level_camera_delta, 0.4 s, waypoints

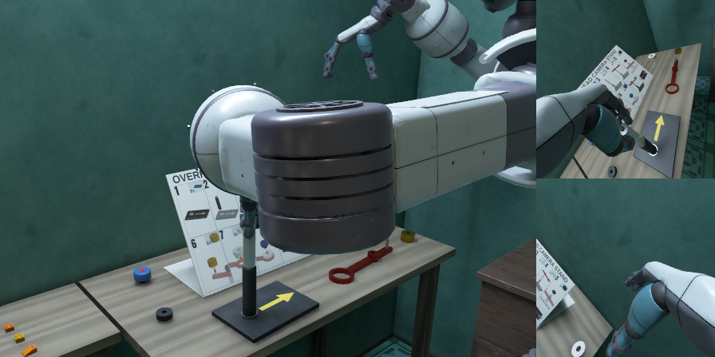R 245 159 1511, 0 100 0, -86 0 51, 119, tips 21 -14 152, 34 130 154, 9 130 155. L -33 400 945, 1 100 0, -2 0 -100, 22, tips 21 -33 154, 34 -77 155, 9 -75 155. Camera 627, 0 31 95, 100 -1 0

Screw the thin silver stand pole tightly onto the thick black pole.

R499501500500500500500t500500500i500500500m499500500 L499501500500559500494t500496499i500504499m500503499
